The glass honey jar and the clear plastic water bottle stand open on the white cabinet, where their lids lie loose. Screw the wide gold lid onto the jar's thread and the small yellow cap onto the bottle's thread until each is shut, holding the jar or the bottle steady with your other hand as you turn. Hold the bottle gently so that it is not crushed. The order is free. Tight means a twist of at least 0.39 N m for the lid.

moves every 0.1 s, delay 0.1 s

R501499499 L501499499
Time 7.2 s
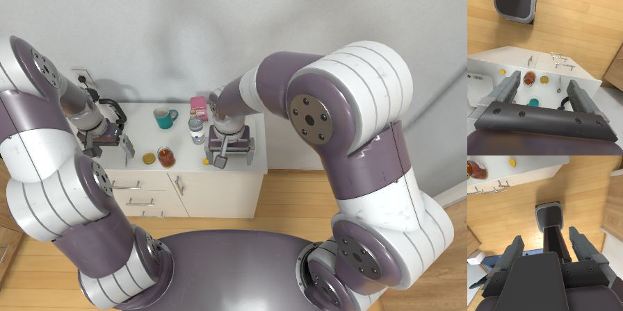C558 R498646333500600500600500499094e528543291 L407663349500600499400500502094e429552309

R501501499 L501501499
R501506499e500506500 L501505499e500506500
R501512499e500513500 L501511499e500513499
R501517498e501519499 L502517499e501519499
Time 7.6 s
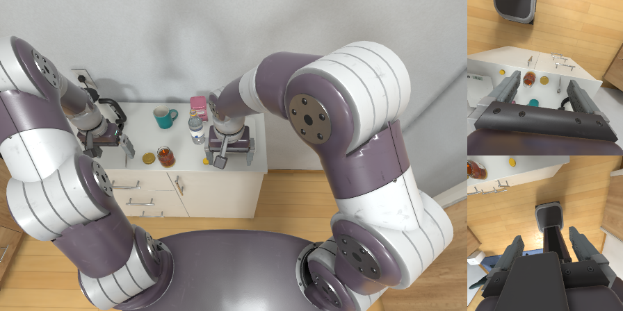C558 R498646333500600499600500499094e527542291 L407664349500600499400500502094e429552309

R501522498e500522500 L501521499e500522501
R501527499e498524503 L501526498e499525503
R501525499e499523502 L501524499e499524502
R501523499e500522501 L501523499e500523501
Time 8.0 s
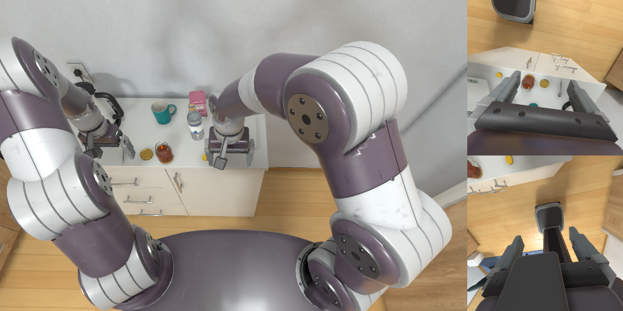C558 R497647333500600499600500499094e527542292 L407665349500600499400500502094e429552310

R501521499e500522500 L501521499e500522500
R502520499e500522500 L501520499e500522500
R502520499e501522499 L501520499e500521500
R501520499e500522500 L501520499e500521500
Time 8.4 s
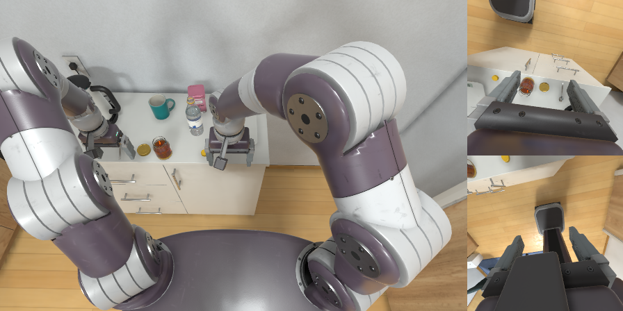C558 R498647333500600499600500499094e527542292 L407665349500600499400500502094e429552310

R501520499e500521500 L501520499e500521500
R501520498e500521500 L501519499e500521500
R501521498e500521500 L501520499e500521500
R501520499e500521500 L501520499e500521500
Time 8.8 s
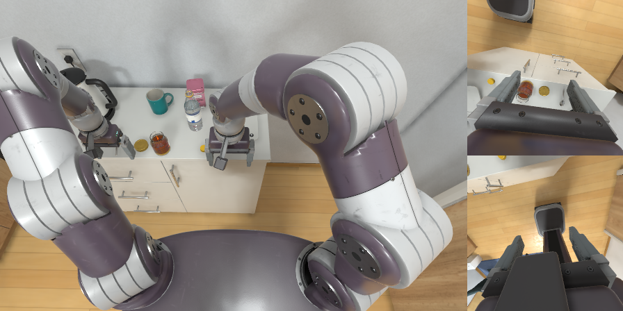C558 R498647333500600499600500499094e527543292 L407665349500600499400500502094e429553310

R501520499e500521500 L501520499e500521500
R501519499e500521500 L501519499e500521500
R501518499e501520499 L501517499e501520499
R501514499e502519497 L501513499e502518497
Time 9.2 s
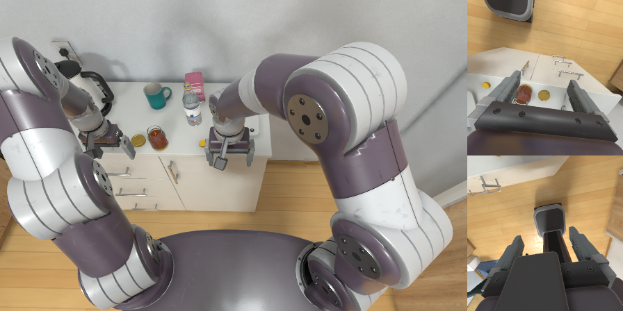C558 R498647333500600499600500499094e527542292 L407665349500600499400500502094e428552310

R501508499 L501507499e502511497
hold
R501499499
hold
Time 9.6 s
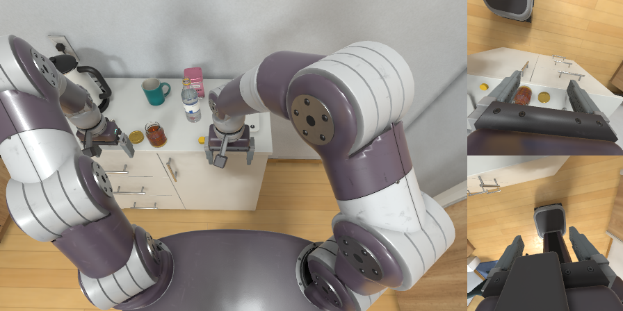C558 R498645333500600500600500499094e528543291 L407663349500600499400500502094e429552309

L501500499
hold
R499501501 L501501501500499500500
R495504504501499501500 L501503507500497500500
R488510510503497502500 L500506515501490500500
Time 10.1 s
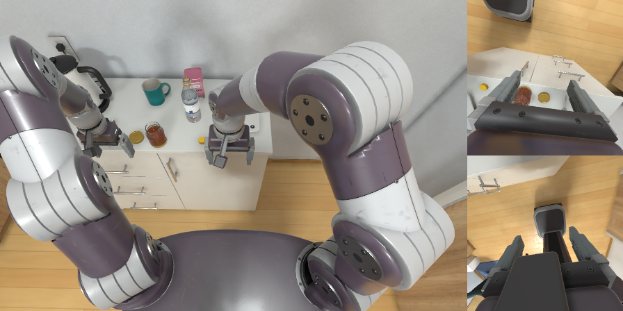C558 R497645333500600499600500499094e527543291 L407663349500600499400500501094e429553309

R479517519506494504500 L498510523501477500500
R469523529511490507500 L497512528502464499500
R460528536520485512500 L498513528502454498500
R461527535524484514500 L499510523502455498495
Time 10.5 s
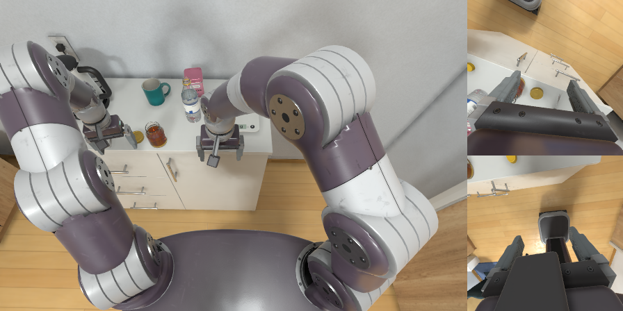C558 R488652341494600508600505507094e522548296 L406667358501600500405501470094e427559315

R471518527522486512500 L500506515502465498500
R479512520519489509500 L501503510502474498500
R481510517517491508500e498521500 L501503508501478499500e498503503
R480509516516491508500e500515498 L500503509501479499500e498507506
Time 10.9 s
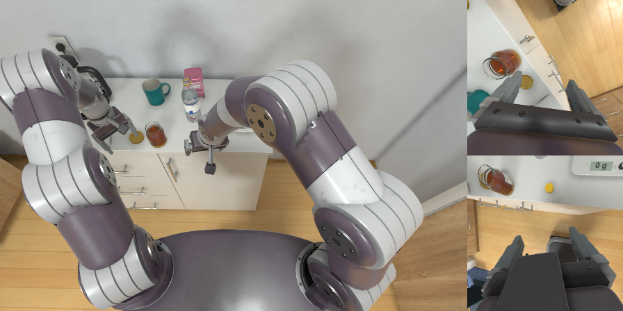C558 R475662354475591533594515530094e517556300 L405671366503600503433504425089e426564319

R478511517517489509500 L500504509500476498496
R477513522521486509500 L499504511501472498500
R473514521523482510500 L500505513501469498500
R471514522525478511500 L500506515501464497496
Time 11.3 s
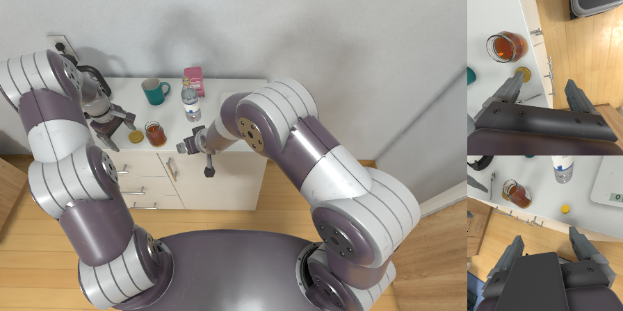C558 R465666362458577548586516549094e515565303 L405672370504600505464506407085e425566322

R466516524526469513500e521582500 L500507518500456495500e498507505
R461521524523465513500 L499510521500450494497
R459527526521468512500 L498513524500448494500
R463532524515479509500 L497515527500451494500
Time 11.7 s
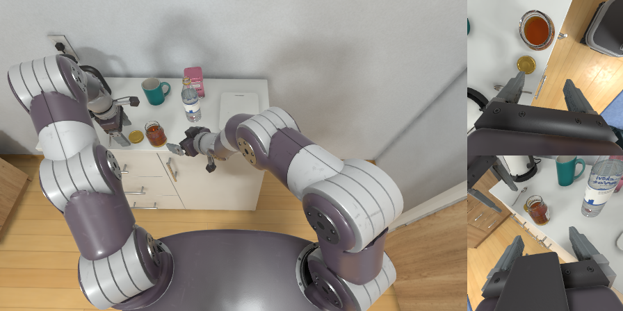C558 R451673373430552549561507579094e516589309 L404676378506600507525506403078e424572326

R472526519507492505500 L496519529500459494500
R481517511503498502500 L497519526500470495500
R491509504501499501500 L498515516500484498500
R498503501 L499509508
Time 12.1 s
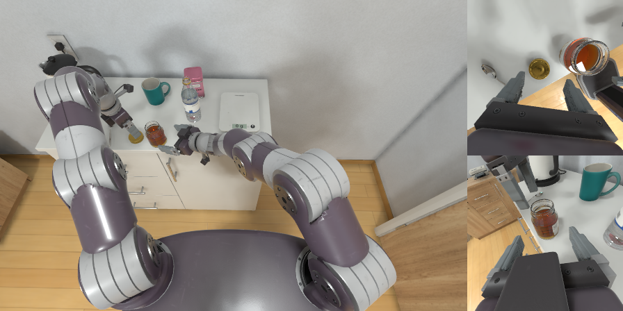C559 R438684381417540540544500590094e513613316 L403684389509599510576500435078e423586331

R501500500 L500504503
L501501501
hold
hold
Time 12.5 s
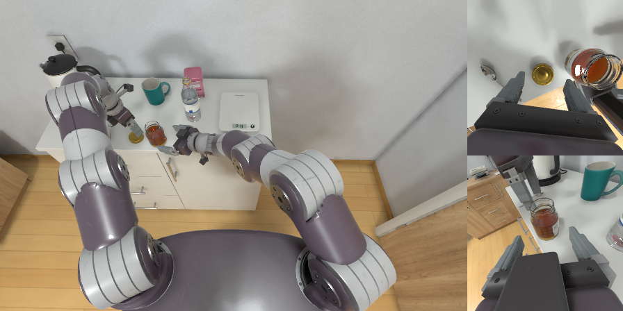C558 R437685382417539540543500590094e513615317 L402687392508599511579500439078e422591333

hold
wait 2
R501498498 L502498498
R502498498
hold
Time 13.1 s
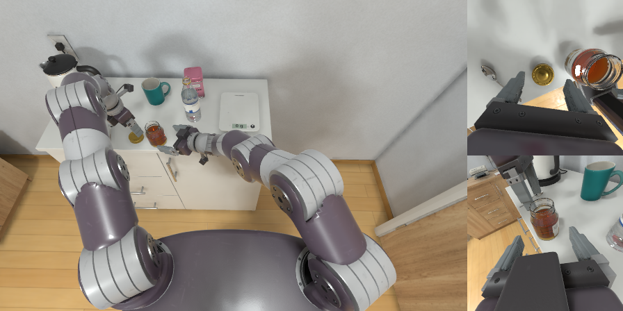C558 R437685381417539540543500590094e513615317 L402687392508599511579500438078e422591333

R501498499 L501498498
hold
hold
R498500501 L500503500
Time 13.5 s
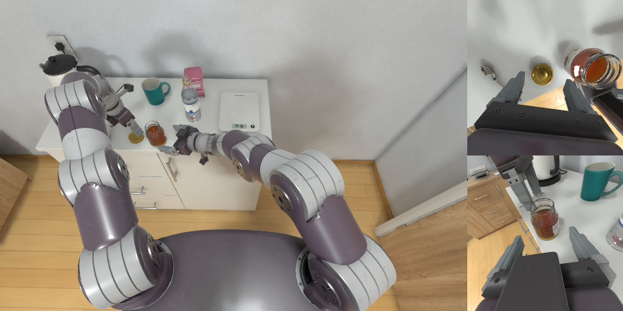C558 R437685381417539540543500590094e513614317 L402686392508599511579500438078e422590333

R492502504 L500509501500500500494
R484504508 L499517501
R478504512500500500494 L499523501
R477504512 L500522501
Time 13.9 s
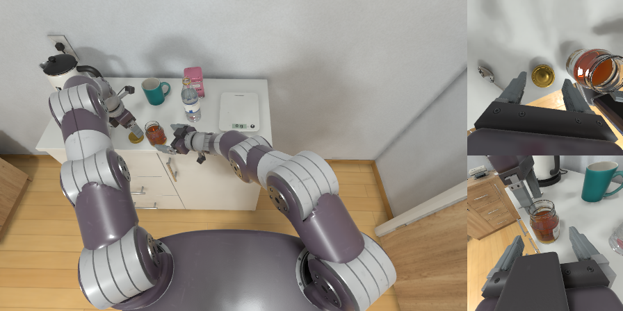C558 R432686384417539540543500590094e509620318 L402692393508599510579500438072e421597334

R481502510 L501517500501500500500
R486500506 L501511500
R491499503 L501508499
R495499501 L501504499
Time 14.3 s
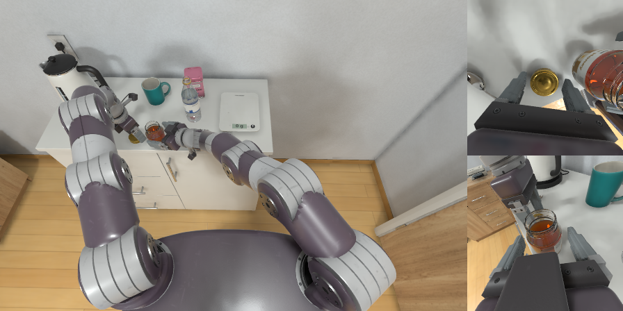C558 R425688388417539540543500590088e507625319 L402699393509599511579500439072e421602334

R499499500501500500497
R501499499501500500497
hold
hold
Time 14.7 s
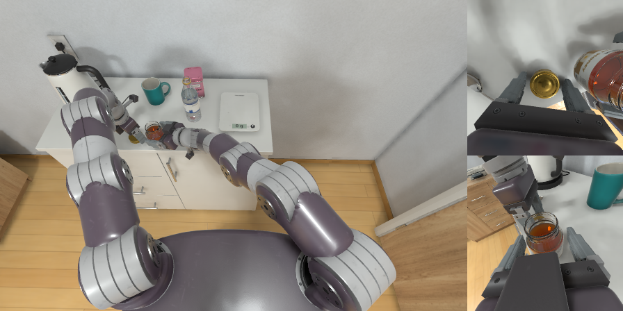C558 R423688389417539540543500590085e506627320 L402700393509599511579500438072e421603334

R501498499500500500471 L501499499500500500474
hold
hold
hold
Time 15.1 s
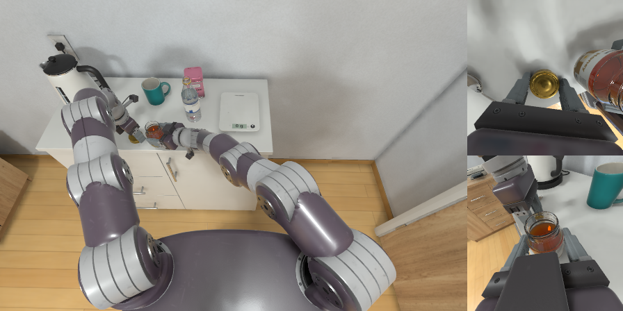C558 R423688389417539540543500590069e506627320 L402700393509599511579500438058e421603335

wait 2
L501492498
L501484498500499500500
L501472498500497500500
L500460499500495500500
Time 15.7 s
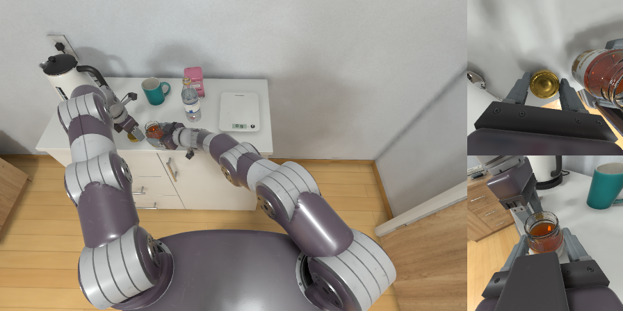C558 R423688389417539540543500590070e506627320 L402696393508599511580500439058e421600334

L500448499499488500500
L502441497499481500500
L509440492499476500500
L517446485499473500500
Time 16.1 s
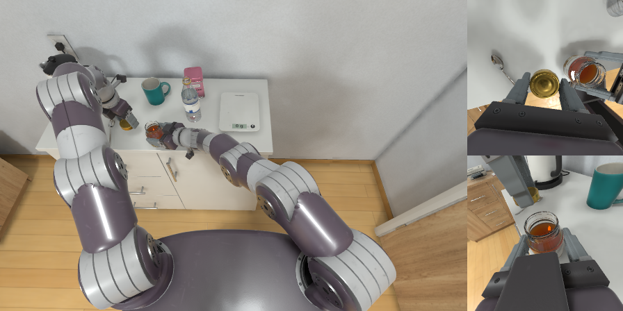C558 R423688389417539540543499590070e506627320 L402675393506599513590501457058e423584331

L530463475500473499500
L541483467500476499500
L542497466499483499500
L537504472499490499500
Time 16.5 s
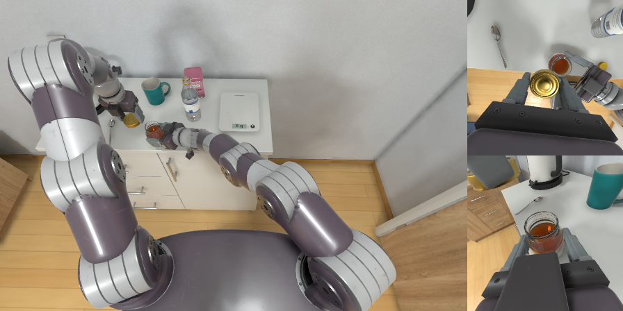C558 R423688389417539540543499590070e506627320 L415662382501599515600500492058e432563323

L526506484
L515506494
L507503500
L503502501
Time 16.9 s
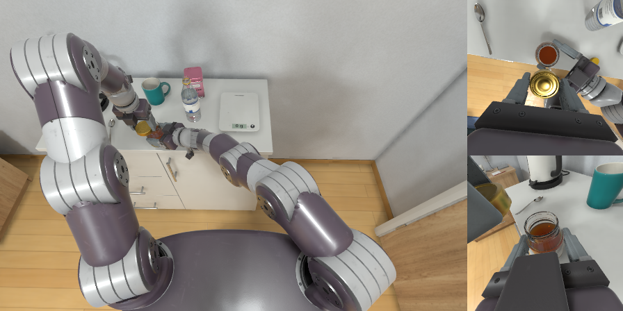C558 R423688389417539540543500590070e506627320 L424665377501599514600500497058e438559321

hold
L501499499
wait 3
L501500502
L501501506499500500500
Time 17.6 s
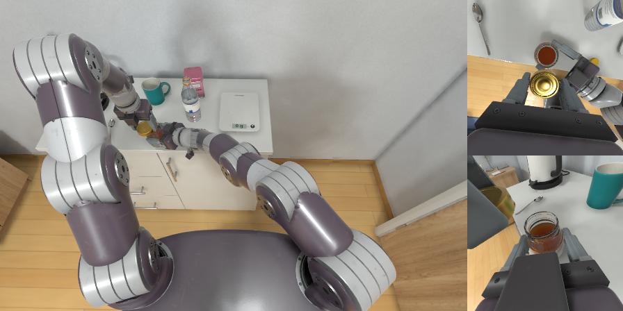C558 R423688389417539540543500590070e506627320 L424665378501599514600499497058e438559321

L502502512497500500500
L502504518495500500500
L501506522493500501500
L501509522492500501500
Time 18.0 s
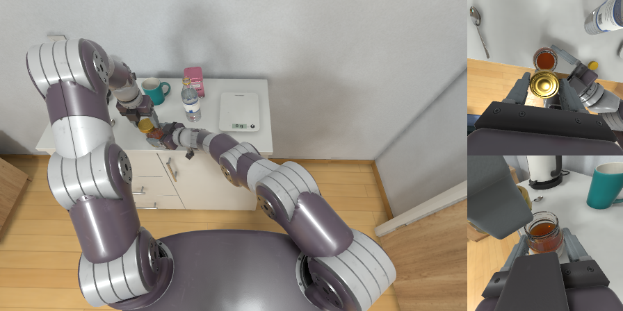C558 R423688389417539540543500590070e506627320 L424667383501600509600499497058e438564326

L501514517494500501500
L501517511497500501500
L501514505
L501509501
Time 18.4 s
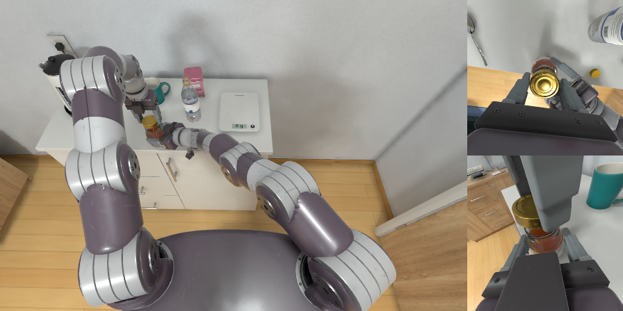C558 R423688389417539540543500590070e506627319 L424673390500600500600500497058e438577333

L501505499
L501504498
L501503496
L501501495501500500500
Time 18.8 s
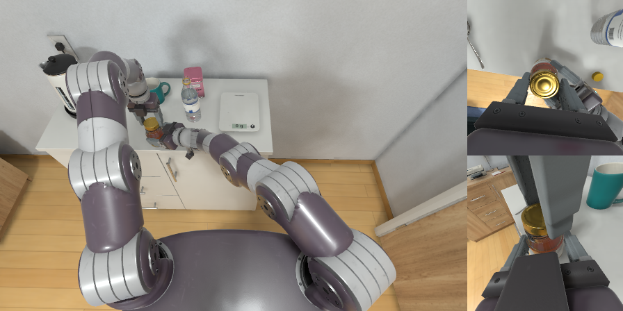C558 R423688389417539540543499590070e506627319 L424676391500600500600500497058e438579334

L501500495504500500500
L501501496508500500500
L501502497509500499500
L501504498508500499500
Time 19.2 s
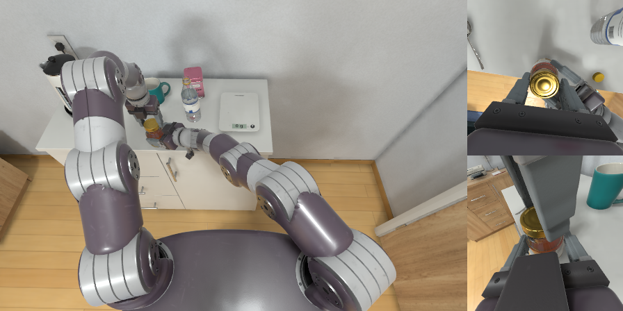C558 R423688389417539540543499590070e506627320 L424677390499600507600501497058e438576332

hold
hold
hold
L501499498
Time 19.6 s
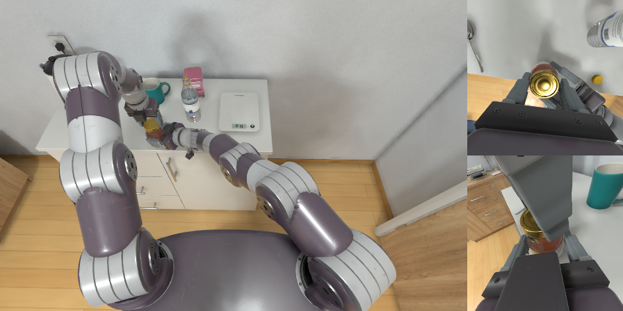C558 R422688389417539540543499590070e505627320 L424676390499599514600501497058e437573331

L501495499
L501494502495500500500
L500496502489500500500
L500501501490500501500
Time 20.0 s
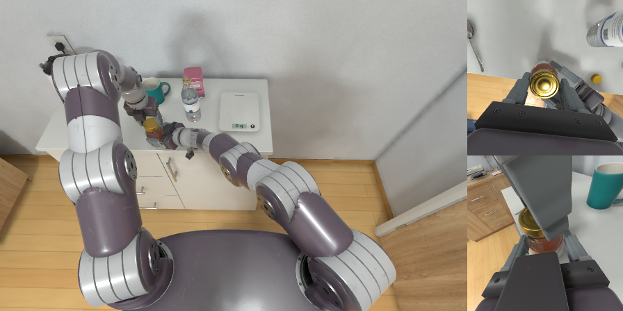C558 R423688389417539540543499590070e506627320 L424675390500599511600500497058e438574331

L500503498494500501500
L501502496
L501501495
L501500496504500500500
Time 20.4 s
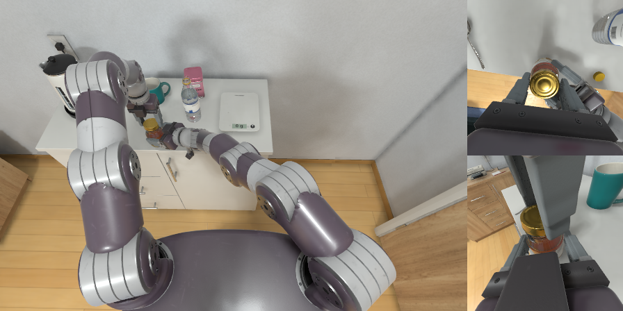C558 R423688389417539540543500590070e506627319 L424677390499600500600501497058e438579334

L501501497508500500500
L501501498509500500500
L501501498508500500500
L500499498505500500500
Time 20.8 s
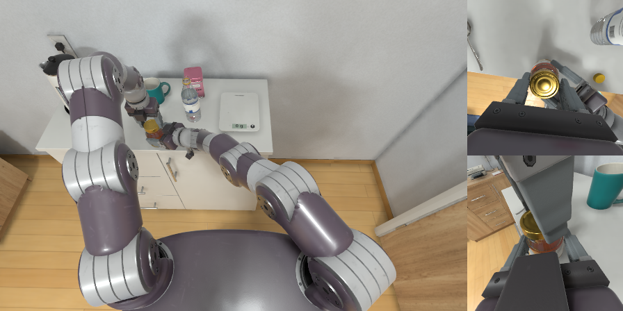C558 R423688389417539540543499590070e506627320 L424678390500600510600501497058e438575332

hold
L501499499
hold
hold
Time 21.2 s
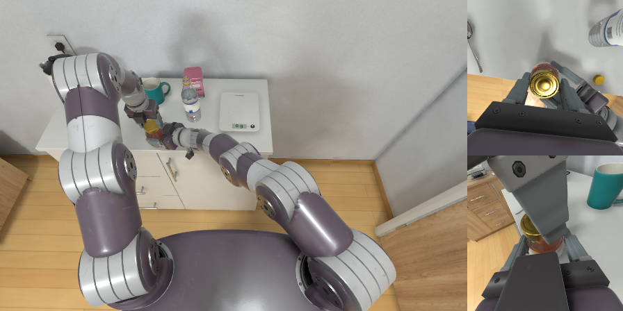C558 R423688389417539540543499590070e506627320 L424678390500599514600501497058e437573331

L501499499
L501501499
L501502499
L501499499
hold
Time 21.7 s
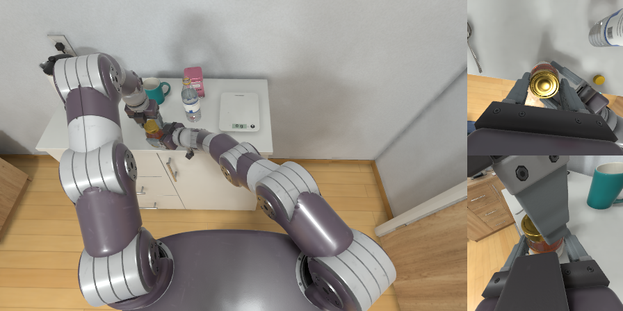C558 R423688389417539540543500590070e506627320 L424678390500599514600500497058e437574331

hold
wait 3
L501499498500500500510
L500499498500500500509
hold
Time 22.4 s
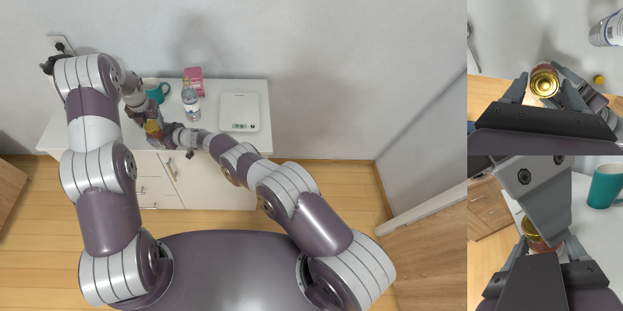C558 R423688389417539540543500590070e506627320 L424678390500599514600500497068e437574331

L501498498498499500500
L501499497494499500500
L501500497491500500500
L500500497491500500500
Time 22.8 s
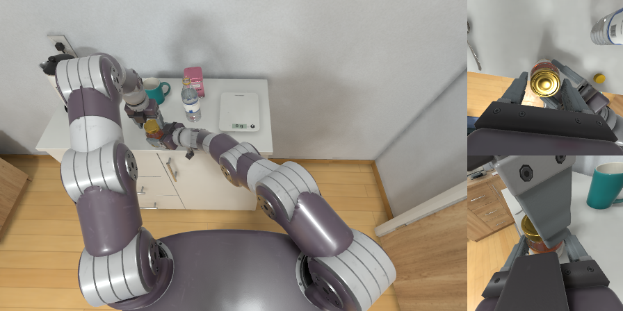C558 R423688389417539540543500590070e506627320 L424678389500600508600500498067e437575332

L501500497493500500500
hold
hold
L501498499500500500479
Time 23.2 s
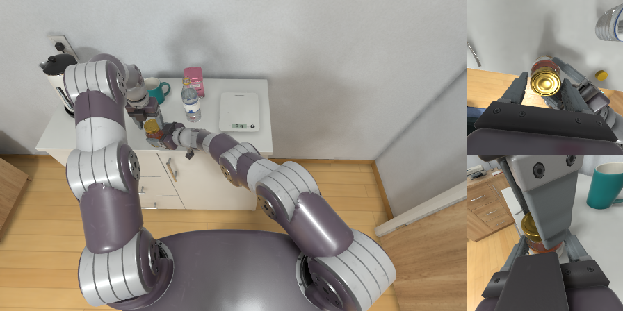C558 R423688389417539540543500590070e506627319 L424679388500600500600500497067e437579334

hold
hold
L500499499
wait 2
L500499499501501501500
L500500499501508501500
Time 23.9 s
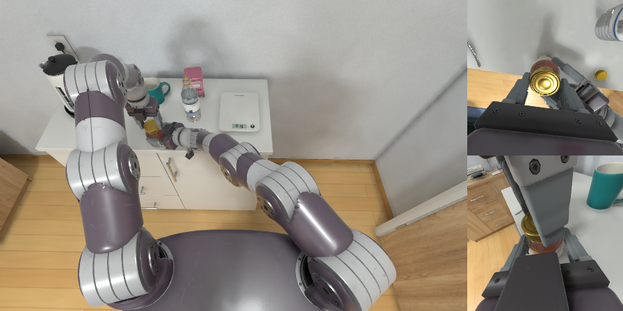C558 R423688389417539540543499590070e505627320 L424679389501600500600499497058e437579334

L500500499500518501500
L500501499500530501500
L500501499501539501500
L500501499501547501500
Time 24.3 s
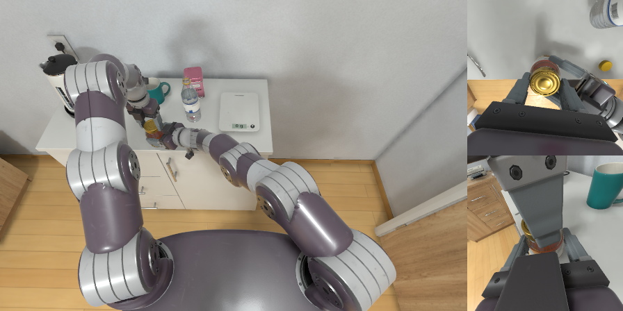C558 R423688389417539540544500590070e505627320 L424679389501600500596499473058e437579334

L500501499501552501500
L500501499501554501500
L500501499501554501500
L500500499501554501500
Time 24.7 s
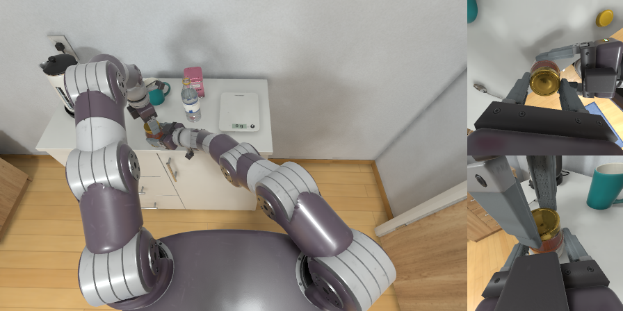C558 R422688389417539540543499590070e505627320 L424679389501600499555499417058e437580334

L500500499501554501500
L500501499501554501500
L500501499501554501500
L500500499501554501500
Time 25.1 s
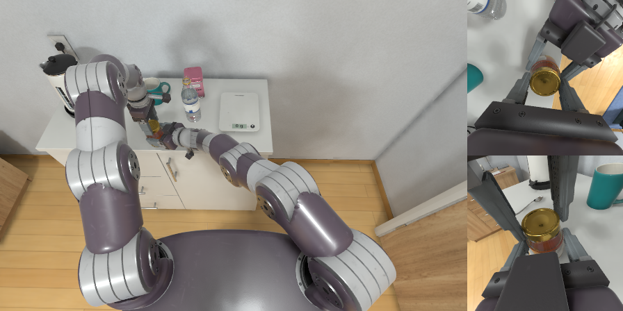C558 R423688389417539540543499590070e506627320 L424679388501600499480499402058e437580334

L500501500501554500500
L500501500501554500500
L500501499502554500500
L501500499502554500500
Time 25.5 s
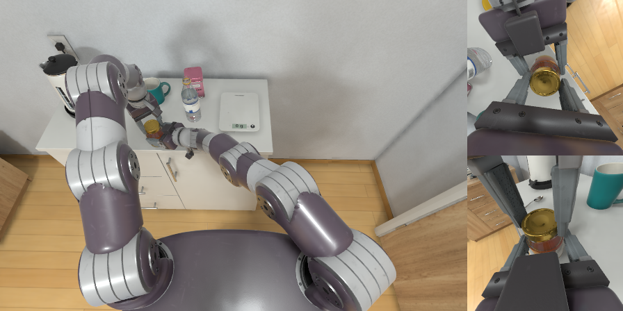C558 R423688389417540540543499590070e505627320 L423679389500600499412500452058e437580334

L501500500501554500500
L501501500501554500500
L501501499501554500500
L501500499501554500500
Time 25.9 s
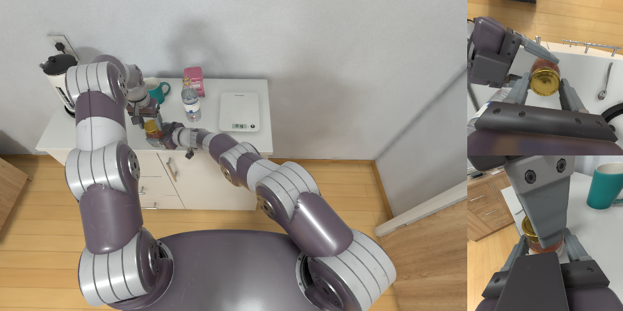C558 R423688389417540540543499590070e506627320 L424679388500600499402500518058e438580334

L501500499500554500500
L501500499500554500500
L501501499500553500500
L501501499500546500500
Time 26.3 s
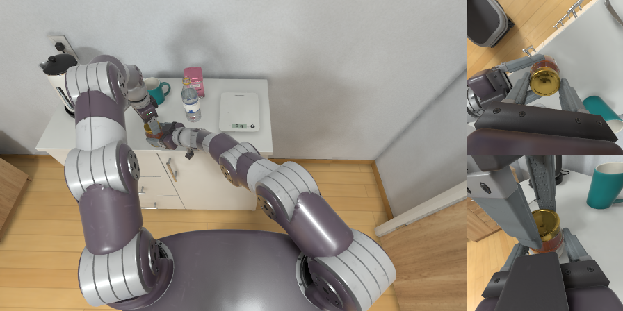C558 R423688389417539540544500590070e506627320 L424679389500600500451500587058e437580334

L500500499500538500500
L500500499500531500500
L501500499500524500500
L501500499500514501500
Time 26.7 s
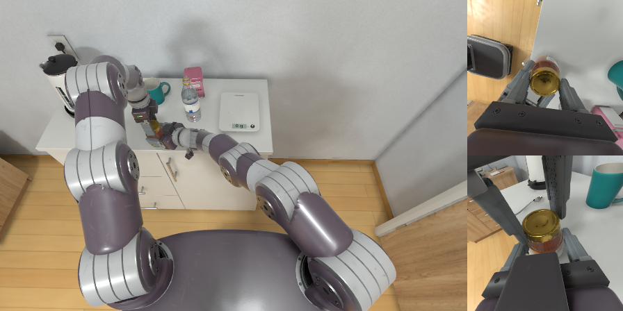C558 R423688389418540541545500589070e505627319 L423679389501600500496500600058e437580334

hold
hold
R501499497500497500518 L500500498500503500510
L500500498500503500508
